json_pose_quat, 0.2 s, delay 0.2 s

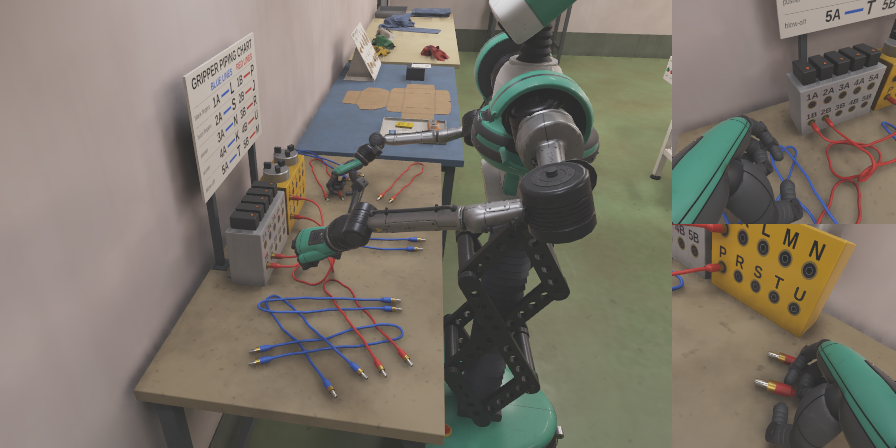R 484 -277 -1, 4 36 -93, 95 27 14, 12, tips 18 28 106, 18 66 108, 6 43 74, -10 40 66, -22 39 59. L 434 322 180, -1 -50 -87, -100 3 -1, 13, tips 18 -27 106, 17 -67 108, 6 -43 74, -10 -40 66, -22 -39 59. Base. Camera 241 1202 818, 15 -84 -53, -99 -17 0
{"right": {"position": [0.484, -0.277, -0.001], "rotation": [0.093, -0.583, -0.791, -0.160], "gripper": 0.012, "thumb": [0.018, 0.028, 0.106], "index": [0.018, 0.066, 0.108], "middle": [0.006, 0.043, 0.074], "ring": [-0.010, 0.040, 0.066], "little": [-0.022, 0.039, 0.059]}, "left": {"position": [0.434, 0.322, 0.180], "rotation": [0.182, 0.672, -0.694, 0.181], "gripper": 0.013, "thumb": [0.018, -0.027, 0.106], "index": [0.017, -0.067, 0.108], "middle": [0.006, -0.043, 0.074], "ring": [-0.010, -0.040, 0.066], "little": [-0.022, -0.039, 0.059]}, "base": [0.000, 0.000, 0.000]}

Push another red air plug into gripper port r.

{"right": {"position": [0.475, -0.279, 0.001], "rotation": [0.133, -0.593, -0.786, -0.109], "gripper": 0.013, "thumb": [0.018, 0.027, 0.107], "index": [0.018, 0.066, 0.107], "little": [-0.021, 0.039, 0.059]}, "left": {"position": [0.433, 0.322, 0.180]}}
